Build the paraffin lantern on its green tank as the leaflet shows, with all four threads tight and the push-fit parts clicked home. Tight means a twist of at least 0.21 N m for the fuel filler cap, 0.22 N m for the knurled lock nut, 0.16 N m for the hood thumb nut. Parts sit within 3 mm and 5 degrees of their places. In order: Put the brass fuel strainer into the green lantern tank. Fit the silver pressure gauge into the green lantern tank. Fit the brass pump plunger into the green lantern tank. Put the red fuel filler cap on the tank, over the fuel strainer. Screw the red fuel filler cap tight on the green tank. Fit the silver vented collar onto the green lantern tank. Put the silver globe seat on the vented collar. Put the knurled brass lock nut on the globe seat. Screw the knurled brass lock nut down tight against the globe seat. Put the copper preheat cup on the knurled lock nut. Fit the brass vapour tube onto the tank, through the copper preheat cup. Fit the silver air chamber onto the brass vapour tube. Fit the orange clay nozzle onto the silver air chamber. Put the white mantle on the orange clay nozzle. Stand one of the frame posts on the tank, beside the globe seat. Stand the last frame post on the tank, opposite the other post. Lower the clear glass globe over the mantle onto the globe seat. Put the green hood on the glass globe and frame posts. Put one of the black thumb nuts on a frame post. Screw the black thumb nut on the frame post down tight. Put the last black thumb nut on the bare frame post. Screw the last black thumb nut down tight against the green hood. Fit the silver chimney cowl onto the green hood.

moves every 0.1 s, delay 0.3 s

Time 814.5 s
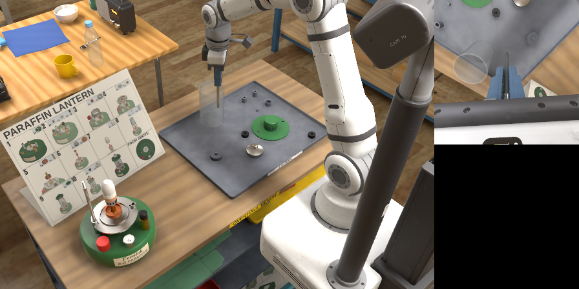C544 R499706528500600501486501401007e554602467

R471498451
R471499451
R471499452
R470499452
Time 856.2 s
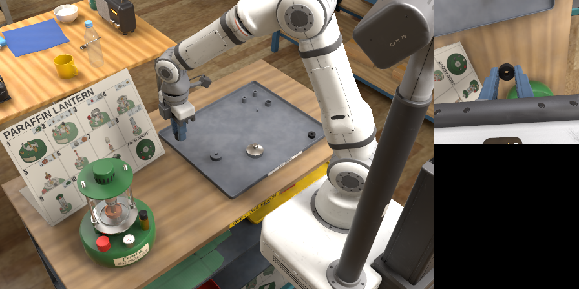C544 R473711480501600501558500418023e545601451

R465476463500488500500
R465476463500488500500
R466476463499489501500
R466476463499489501500
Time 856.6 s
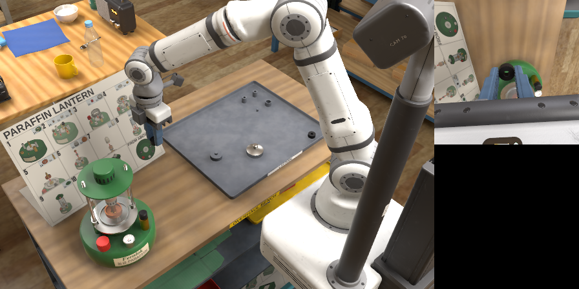C544 R456699463501600501573500432023e540603445

R466475463499488500500
R465476463500488500500
R466477464500487500500
R467480465500487500500
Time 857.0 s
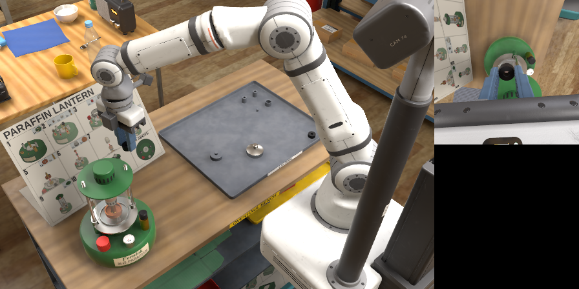C544 R444690449501600500582499443023e533606440

R469490467499488501500
R473503470499490501500
R481518479
R489527488
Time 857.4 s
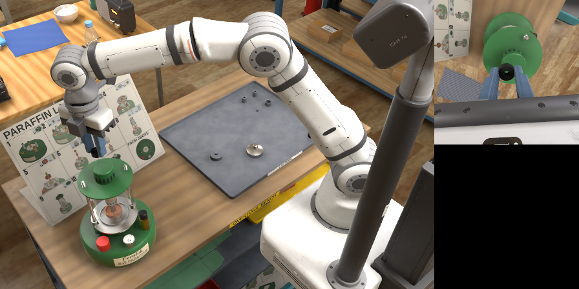C544 R428682433501600500592500461023e522613435

R495526495
R499519499
R500510500
hold
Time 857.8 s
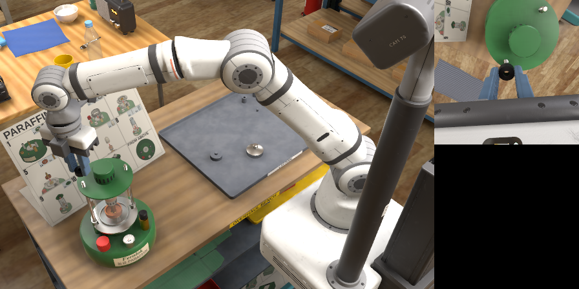C544 R424692428500600500593500463023e516619432

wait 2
R501500500
R501503500
R501505500
R500506500
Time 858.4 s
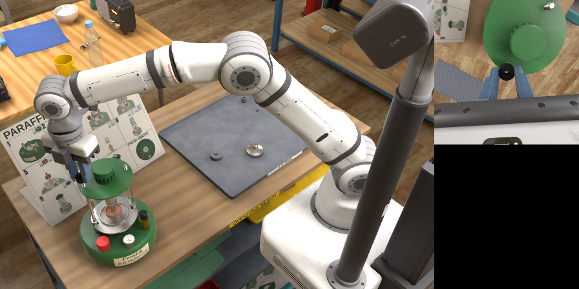C544 R424694428500600500593500463023e516619432

R500505500
R500505500
R500505500
R500505500
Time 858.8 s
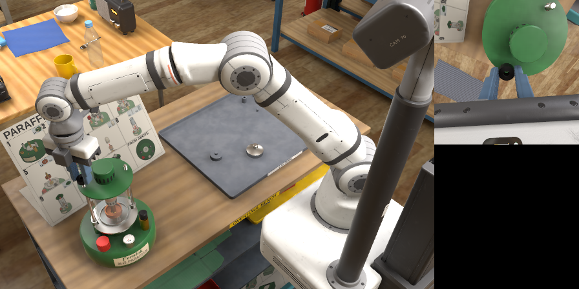C544 R424696428500600500593500463023e515619432

R500505500
R500505500
R500504500
R500505500
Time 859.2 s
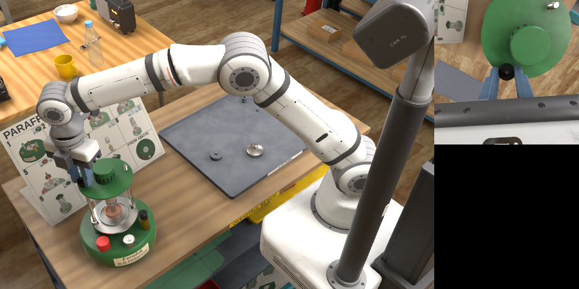C544 R424698428500600500593500463023e515620432

hold
hold
R500505500500522500500
R500505500501545499500
R500506500501555499500
